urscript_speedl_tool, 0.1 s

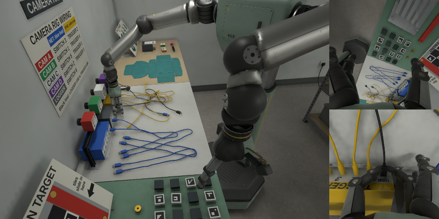R -338 746 1010, 1 100 -1, 18 -1 -98, 9, tips 0 -15 144, 23 78 145, 0 12 146, -23 78 145. L 136 457 301, -1 100 0, -92 -1 -40, 126, tips 0 76 145, 23 -102 129, 0 -74 147, -23 -102 129. Base. Camera 791, -3 62 78, 100 5 0

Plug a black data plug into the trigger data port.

speedl(in_tool([0.008, 0.001, -0.001, -0.03, 0.01, 0.06]), a=5) # right
rq_move(255) # right
set_thumb([0.000, 0.000, 0.000]) # right
set_index([0.000, 0.000, 0.000]) # right
set_middle([0.000, 0.000, 0.000]) # right
set_ring([0.000, 0.000, 0.000]) # right
speedl(in_tool([0.000, 0.000, 0.000, 0.00, 0.00, 0.00]), a=5) # left
rq_move(0) # left
set_thumb([0.000, 0.000, 0.000]) # left
set_index([0.000, 0.000, 0.000]) # left
set_middle([0.000, 0.000, 0.000]) # left
set_ring([0.000, 0.000, 0.000]) # left
set_base([0.000, 0.000, 0.00])
